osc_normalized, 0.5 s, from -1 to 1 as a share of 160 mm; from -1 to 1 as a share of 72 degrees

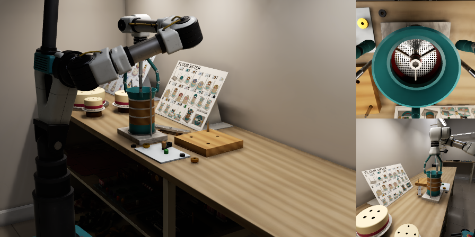R 426 -26 206, 0 0 -100, 60 80 0, 140, tips 0 -77 199, 66 38 200, -66 38 200. Base. Camera -807 -1788 674, 61 75 -26, 78 -63 0

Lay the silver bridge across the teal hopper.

[-0.002, 0.000, 0.127, 0.000, 0.000, 0.000, -0.65, 0.000, 0.000, 0.000, 0.000, 0.000, 0.000, 0.000, 0.000, 0.000, 0.000, 0.000, 0.000]
